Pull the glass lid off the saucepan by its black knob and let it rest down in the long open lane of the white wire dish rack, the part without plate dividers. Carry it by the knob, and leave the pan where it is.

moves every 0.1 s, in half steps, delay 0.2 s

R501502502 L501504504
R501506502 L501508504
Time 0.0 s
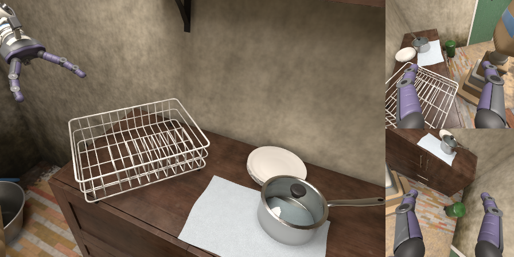C538 R518575190536560571591462486126t500426646i500574647e438544133 L420574384570545445437501422126t500575646i500426647e335546379

R501518502e491496502 L501520502e496504493
R501534504e489500503 L501536502e495512490
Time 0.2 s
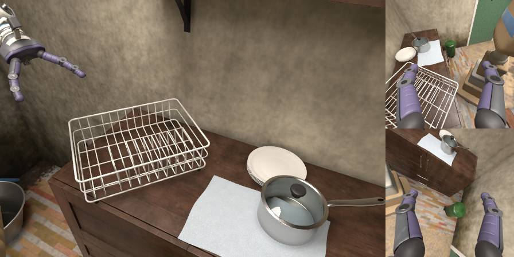C538 R518576190536560571591462486126t500426646i500574647e438544133 L420574385570545445437501422126t500575646i500426647e335545379

R501548504e491508503 L501548502e495520490
R503552503e493516504 L501552502e496524493
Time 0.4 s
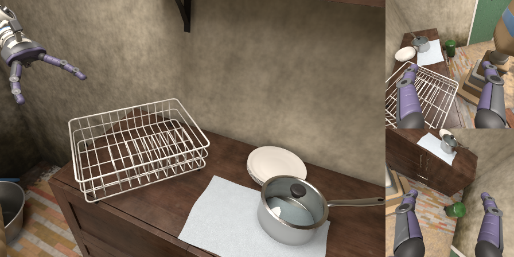C538 R518579190536560571592462486126t500426646i500574647e437543133 L420577384570546445437501422126t500575646i500426647e334546379

R501544502e495520503 L501546504e498528493
R501534502e495522503 L501538504e498526493
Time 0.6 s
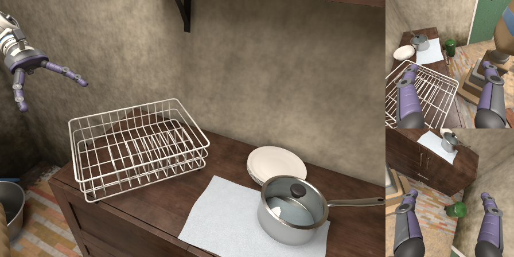C538 R518585190536560571591462486126t500426646i500574647e436545133 L420583384570545444437501422126t500575646i500426647e334549378

R501536504e495524503 L501538504e498528493
R501542504e497524503 L501542502e498530493
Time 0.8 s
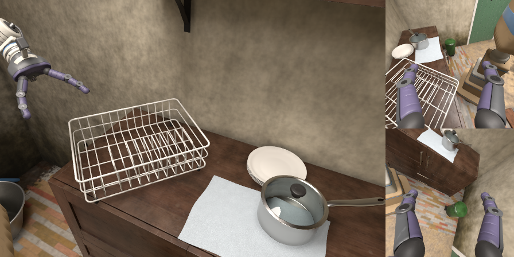C538 R518588190536560571591462486126t500426646i500574647e436548133 L420587384570545444437501422126t500575646i500426647e334552378

R501540502e497524503 L501540502e498530493
R501536502e497524503 L501538504e498528493
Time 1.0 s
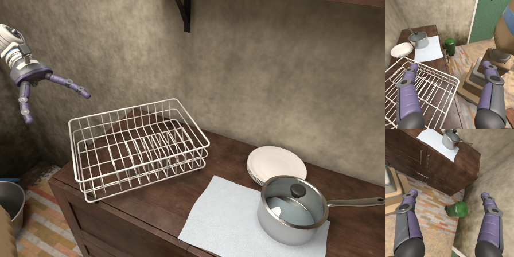C538 R518593190536560571591462486126t500426646i500574647e435550134 L420591384570545444437501422126t500575646i500426647e334555378

R501536502e497524503 L501540504e498528493
R501534504e496522505 L501536504e498528493
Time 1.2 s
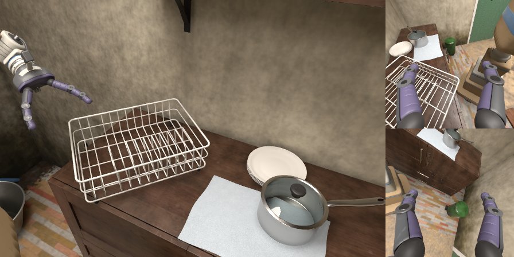C538 R518596190536560571591462486126t500426646i500574647e435553134 L420594384570545445437501422126t500575646i500426647e334558377

R501518502e494514505 L501520502e498518491
Re497502503
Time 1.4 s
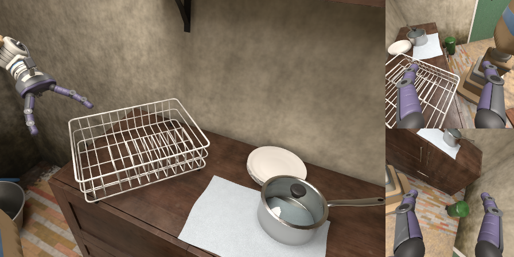C538 R518600190536560571591462486126t500426646i500574647e435555134 L420598384570545445437501422126t500575646i500426647e334561377

R501502502
hold
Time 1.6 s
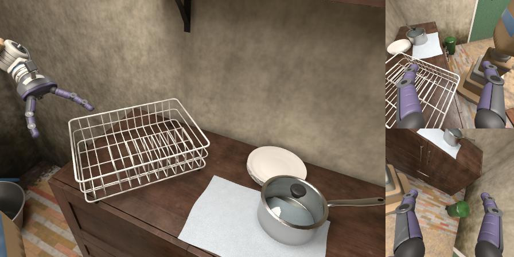C538 R518600190536560571591462486126t500426646i500574647e435556135 L420599384570545445437501422126t500575646i500426647e334562377

hold
L516504501504502499500t500498500i500503500
